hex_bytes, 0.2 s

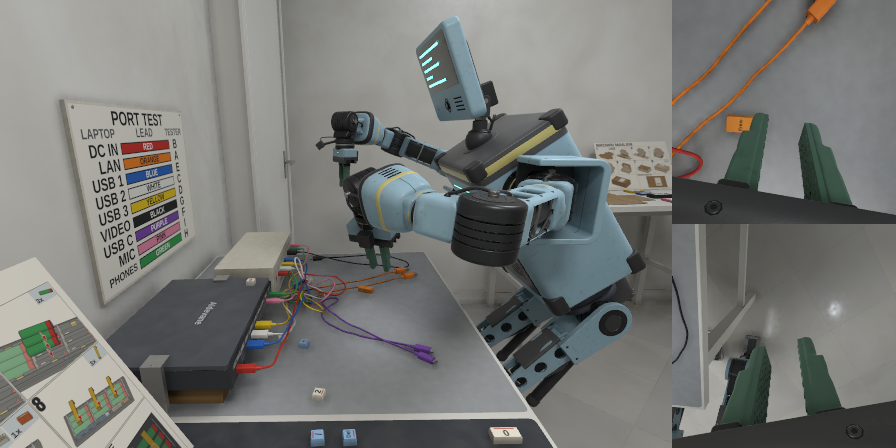R 23 191 1309, -3 100 -1, -33 0 94, 23. L 97 322 856, 20 94 26, 82 -1 -58, 26. Base. Camera 398, -1 25 97, 100 3 0

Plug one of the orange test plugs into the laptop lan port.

800800800800800800CA8A0A8208C26EA7EBB2BC39800800800
